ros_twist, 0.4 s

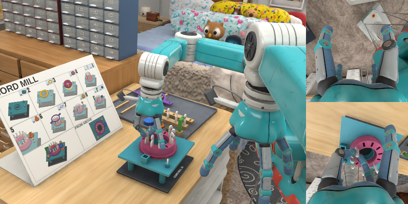R 435 -239 868, 3 -1 -100, -90 -44 -3, 7, tips 0 -11 122, 79 0 121, 0 10 123, -85 0 118. L 304 160 1045, 0 0 -100, 0 -100 0, 126, tips 0 73 123, 73 0 123, 0 -73 123, -73 0 123. Base. Camera 520 581 1380, -10 -89 -44, -99 9 5

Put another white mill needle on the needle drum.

right_twist: {linear: {x: 0.000, y: 0.000, z: 0.000}, angular: {x: 0.00, y: 0.00, z: 0.00}}
right_gripper: {position: 0.020}
right_thumb: {thumb_x: 0.000, thumb_y: -0.026, thumb_z: 0.005}
right_index: {index_x: 0.013, index_y: 0.000, index_z: -0.008}
right_middle: {middle_x: 0.000, middle_y: 0.032, middle_z: 0.007}
right_ring: {ring_x: -0.006, ring_y: 0.000, ring_z: -0.004}
left_twist: {linear: {x: 0.000, y: 0.000, z: 0.000}, angular: {x: 0.00, y: 0.00, z: 0.00}}
left_gripper: {position: 0.126}
left_thumb: {thumb_x: 0.000, thumb_y: 0.000, thumb_z: 0.000}
left_index: {index_x: 0.000, index_y: 0.000, index_z: 0.000}
left_middle: {middle_x: 0.000, middle_y: 0.000, middle_z: 0.000}
left_ring: {ring_x: 0.000, ring_y: 0.000, ring_z: 0.000}
cmd_vel: {linear: {x: 0.000, y: 0.000}, angular: {z: 0.000}}
